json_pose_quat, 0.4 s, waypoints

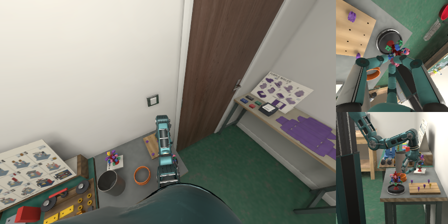R 430 158 151, -32 -35 -88, -59 -66 47, 15, tips 0 -20 152, 11 7 153, -13 7 154. Base. Head 20 47. Camera 105 27 880, 64 23 -73, 34 -94 0
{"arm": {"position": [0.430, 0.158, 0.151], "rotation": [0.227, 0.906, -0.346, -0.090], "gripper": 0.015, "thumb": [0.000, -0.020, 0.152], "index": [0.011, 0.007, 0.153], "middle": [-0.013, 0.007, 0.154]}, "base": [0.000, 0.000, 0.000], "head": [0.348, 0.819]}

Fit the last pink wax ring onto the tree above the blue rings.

{"arm": {"position": [0.428, 0.156, 0.147], "rotation": [0.222, 0.904, -0.354, -0.091], "gripper": 0.000, "thumb": [0.000, -0.019, 0.152], "index": [0.007, 0.004, 0.151], "middle": [-0.009, 0.005, 0.153]}, "head": [0.350, 0.820]}
